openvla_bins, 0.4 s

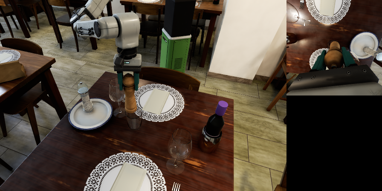R -55 -36 703, 0 85 53, -100 -2 3, 48. Camera 694, -1 -74 -67

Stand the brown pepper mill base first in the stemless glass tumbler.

136 129 134 128 126 128 104
